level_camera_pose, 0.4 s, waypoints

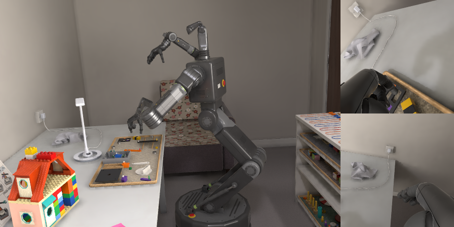R -122 218 2479, -12 91 -40, -96 0 29, 96, tips 15 -12 123, 21 106 124, 4 106 125, -13 107 122, -28 104 102. L -271 635 2107, 0 100 0, 88 0 -48, 40, tips 15 -9 124, 15 -85 126, 7 -44 74, -10 -41 65, -22 -39 59. Base. Camera 696, -2 24 97, 100 7 0
R469555870488591460404500529096t500500500i500500500m500500500r500500500l500500500 L432659777500600500588500452040t500500500i500500500m500500500r500500500l500500500 B500500500

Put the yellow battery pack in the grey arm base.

L432668777500600500588500453040m500501499r500500499l500500499
